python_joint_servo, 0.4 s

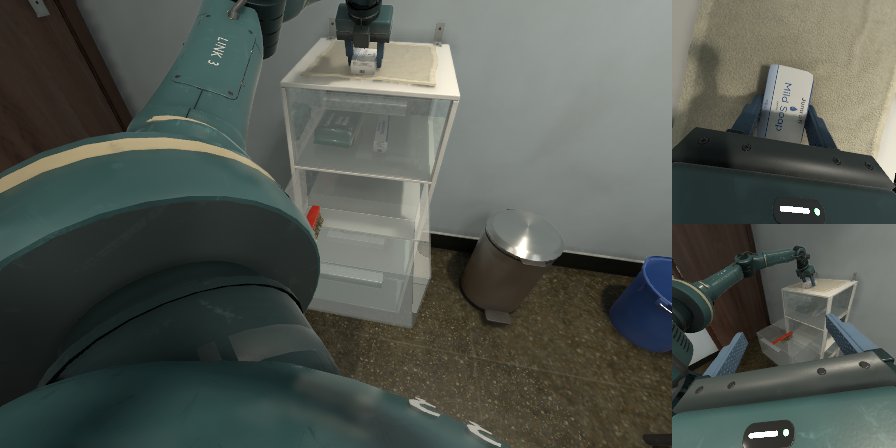R joints 47 32 -19 113 -66 67 -39, 413 -48 559, -2 100 -7, 99 3 13, 110. L joints -58 126 44 38 -76 64 24, 568 676 456, 37 35 -86, 69 -72 0, 56. Torso joints 196. Camera 75 68 679, 40 59 -70, 83 -56 0
right.servo_j([0.820, 0.553, -0.337, 1.967, -1.153, 1.161, -0.680])
right.gripper.move(0.110)
left.servo_j([-1.017, 2.196, 0.770, 0.672, -1.326, 1.119, 0.412])
left.gripper.move(0.056)
torso.move(0.196)

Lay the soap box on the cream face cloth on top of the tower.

left.servo_j([-1.029, 2.203, 0.777, 0.651, -1.313, 1.127, 0.399])
left.gripper.move(0.082)
